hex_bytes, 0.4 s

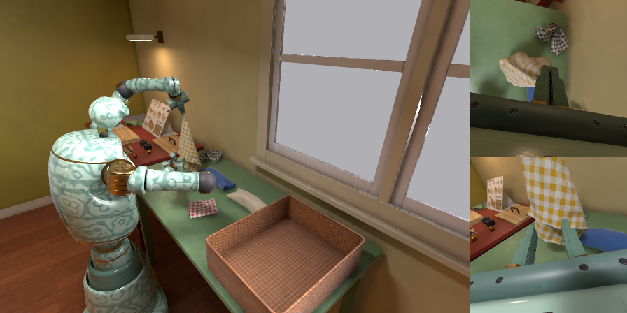R -317 623 1279, 13 4 99, 99 0 -13, 36. L -300 381 1410, 9 80 59, 86 -36 37, 2. Base. Camera 819, 0 43 90, 100 0 0

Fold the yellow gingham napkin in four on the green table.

800800800800800800AC27EF7ED82886C6C0582FFF800800800
